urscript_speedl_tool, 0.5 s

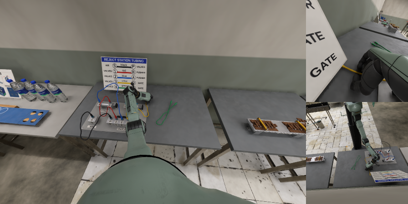R -67 739 708, 0 91 41, 100 0 -1, 13, tips 23 34 129, 23 79 130, 8 52 89, -14 48 79. Base. Head -15 48. Camera 737, 0 74 67, 100 0 0

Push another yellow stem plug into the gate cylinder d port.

speedl(in_tool([0.000, 0.000, 0.002, 0.00, -0.01, -0.01]), a=5)
rq_move(240)
set_thumb([-0.002, 0.008, -0.001])
set_index([0.000, -0.008, 0.000])
set_middle([0.000, 0.000, 0.000])
set_ring([0.000, 0.000, 0.000])
set_base([0.000, 0.000, 0.000])
set_head([0.00, 0.00])
